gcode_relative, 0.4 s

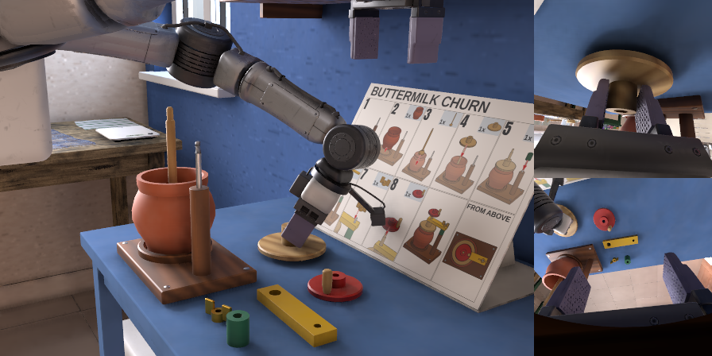R 482 -189 344, 0 0 -100, 0 -100 0, 94. L 494 36 38, -35 35 -87, -71 -71 0, 35. Camera -7 -741 373, 48 84 -25, 87 -49 0

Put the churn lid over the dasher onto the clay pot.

T2 G91 G1 X-7.0 Y-3.3 Z30.9 A0.0 B0.0 C0.0 S21.2
